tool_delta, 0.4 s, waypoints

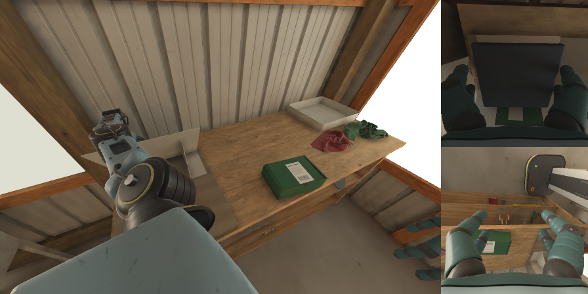R 418 366 86, -19 98 5, -85 -14 -51, 85, tips 19 -51 131, 19 51 131, -19 51 131, -19 -51 131. L -473 553 585, -4 99 9, 90 0 43, 112, tips 18 77 125, 19 -77 124, -19 -77 124, -19 78 124. Base. Head 60 42. Camera 1484, 0 67 74, 100 0 0

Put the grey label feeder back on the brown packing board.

R500500500500500500501t500500500i500500501m500501501r500500500 L502503454500500500500t500493504i500509506m500511507r500491505 B500500500
